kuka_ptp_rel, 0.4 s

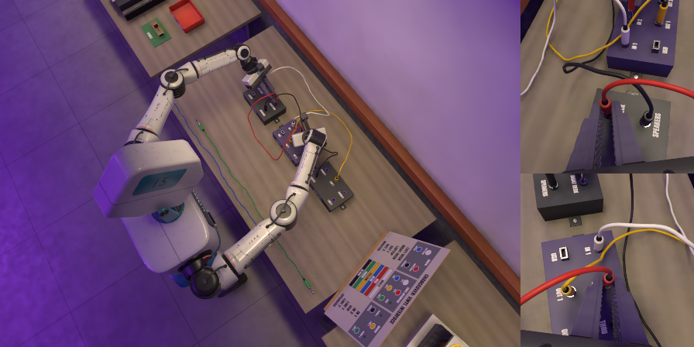R joints 86 -6 -97 33 112 -59 -39, 640 99 93, 15 46 -87, 95 -32 -1, 13. L joints 83 45 -93 47 128 -69 -76, 635 312 92, 21 -55 -81, -93 -36 0, 12. Torso joints 404. Base. Camera 237 -371 1459, 11 29 -95, 84 -53 -6

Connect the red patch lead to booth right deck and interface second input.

R: PTP_REL {A1 -2.14, A2 -0.89, A3 0.14, A4 -1.89, A5 -0.85, A6 1.44, A7 -1.50}
R: GRIP(0.0)
L: PTP_REL {A1 -2.12, A2 -1.23, A3 0.51, A4 -1.97, A5 -0.24, A6 0.88, A7 -1.53}
L: GRIP(0.0)
